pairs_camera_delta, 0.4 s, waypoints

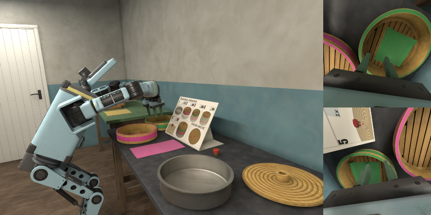R -20 63 1511, 17 96 24, -83 27 -49, 38. L -79 50 1604, 16 96 24, 84 -27 48, 39. Base. Camera 1267, -6 -98 -18

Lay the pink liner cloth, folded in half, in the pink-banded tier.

R: position x=-23 y=+11 z=-33 rotation rx=-3.9 ry=-3.0 rz=+5.9 | L: position x=-29 y=+12 z=-33 rotation rx=-3.5 ry=-3.3 rz=+5.5 | base forward=+0 left=+0 turn_left=+0.0
